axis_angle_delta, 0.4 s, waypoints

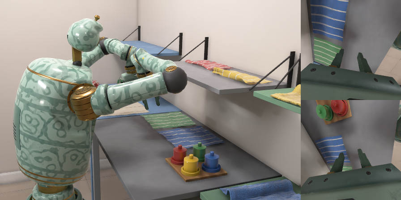R 431 -77 996, 24 0 -97, -97 6 -24, 43. L 440 99 997, 25 -2 -97, -97 6 -25, 43. Base. Camera -149 -1397 1408, 38 89 -26, 92 -39 1

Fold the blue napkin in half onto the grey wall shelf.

right position: 0.2 -0.1 -5.5; rotation: -0.11 -0.99 -0.05 0.4
left position: 0.2 0.0 -5.4; rotation: -0.20 -0.96 0.17 0.4
base: 0.0 0.0 0.0
